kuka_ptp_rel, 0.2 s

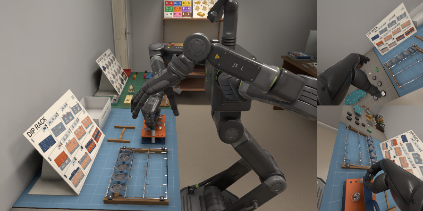R joints 92 19 -105 120 51 -52 56, 338 78 106, 0 0 -100, 51 86 0, 10, tips 13 33 124, 25 57 125, 6 57 125, -10 42 56, -22 41 51. L joints 64 113 -34 116 106 -75 12, 304 473 371, 0 0 -100, -100 0 0, 96, tips 15 12 123, 21 -106 124, 4 -106 125, -13 -107 122, -28 -104 102. Torso joints 299. Base. Camera 274 1121 687, 3 -91 -42, -100 -4 0

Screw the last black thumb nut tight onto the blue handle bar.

R: PTP_REL {A1 -1.39, A2 -0.79, A3 1.10, A4 1.07, A5 -3.39, A6 -5.41, A7 7.24}
R: GRIP(0.0)
R: SET_thumb({thumb_x 0.7, thumb_y 2.0, thumb_z -2.0})
R: SET_index({index_x -1.1, index_y -1.9, index_z -1.0})
R: SET_middle({middle_x 0.3, middle_y -1.2, middle_z -0.4})
